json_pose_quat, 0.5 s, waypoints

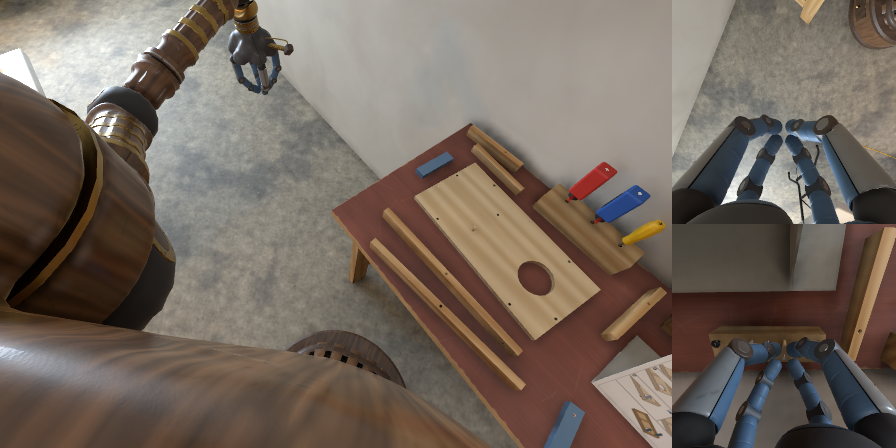R 539 -769 97, 0 0 -100, 97 23 0, 18, tips 0 -19 179, 19 0 179, 0 19 179, -19 0 179. L 748 564 185, 0 0 -100, -64 -76 0, 14, tips 0 17 179, 17 0 179, 0 -17 179, -17 0 179. Base. Camera 94 24 877, 41 18 -90, 41 -91 0
{"right": {"position": [0.539, -0.769, 0.097], "rotation": [0.000, -0.621, -0.784, 0.000], "gripper": 0.018, "thumb": [0.000, -0.019, 0.179], "index": [0.019, 0.000, 0.179], "middle": [0.000, 0.019, 0.179], "ring": [-0.019, 0.000, 0.179]}, "left": {"position": [0.748, 0.564, 0.185], "rotation": [0.001, 0.939, -0.343, 0.000], "gripper": 0.014, "thumb": [0.000, 0.017, 0.179], "index": [0.017, 0.000, 0.179], "middle": [0.000, -0.017, 0.179], "ring": [-0.017, 0.000, 0.179]}, "base": [0.000, 0.000, 0.000]}

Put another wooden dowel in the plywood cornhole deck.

{"right": {"position": [0.540, -0.766, 0.097], "rotation": [0.000, -0.620, -0.784, 0.001], "thumb": [0.000, -0.020, 0.179], "index": [0.020, 0.000, 0.179], "middle": [-0.001, 0.019, 0.179], "ring": [-0.018, 0.001, 0.178]}, "left": {"rotation": [0.002, 0.939, -0.343, 0.000], "gripper": 0.013, "thumb": [0.000, 0.016, 0.179], "middle": [0.000, -0.016, 0.179]}}
